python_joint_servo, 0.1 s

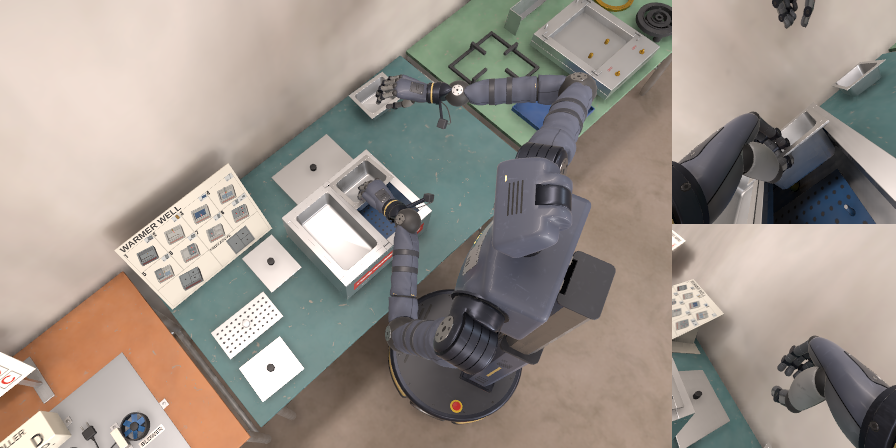R joints -23 74 3 111 -42 -4 108, 538 -391 342, 64 15 -75, 71 24 66, 24, tips 15 28 124, 21 66 125, 4 66 125, -12 67 121, -27 69 109. L joints 21 0 -66 92 152 55 -128, 472 -171 190, 41 -18 -90, -79 42 -44, 0, tips 16 -39 123, 22 -52 125, 3 -50 125, -12 -53 120, -28 -49 109. Torso joints 889. Base. Camera 157 508 1737, 22 -32 -92, -89 -46 -5
right.servo_j([-0.402, 1.289, 0.057, 1.935, -0.727, -0.074, 1.886])
right.gripper.move(0.024)
right.move_thumb(0.015, 0.028, 0.124)
right.move_index(0.021, 0.066, 0.125)
right.move_middle(0.004, 0.066, 0.125)
right.move_ring(-0.012, 0.067, 0.121)
right.move_little(-0.027, 0.069, 0.109)
left.servo_j([0.368, -0.002, -1.156, 1.599, 2.660, 0.953, -2.241])
left.gripper.move(0.000)
left.move_thumb(0.016, -0.039, 0.123)
left.move_index(0.022, -0.052, 0.125)
left.move_middle(0.003, -0.050, 0.125)
left.move_ring(-0.012, -0.053, 0.120)
left.move_little(-0.028, -0.049, 0.109)
torso.move(0.889)
base.move(0.000, 0.000, 0.000)

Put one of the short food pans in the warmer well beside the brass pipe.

right.servo_j([-0.405, 1.289, 0.059, 1.936, -0.727, -0.074, 1.886])
right.move_thumb(0.015, 0.027, 0.124)
right.move_index(0.020, 0.066, 0.125)
left.servo_j([0.366, -0.002, -1.158, 1.598, 2.650, 0.952, -2.238])
left.move_thumb(0.016, -0.069, 0.108)
left.move_index(0.019, -0.031, 0.115)
left.move_middle(0.005, -0.039, 0.118)
left.move_ring(-0.012, -0.052, 0.119)
left.move_little(-0.027, -0.048, 0.108)
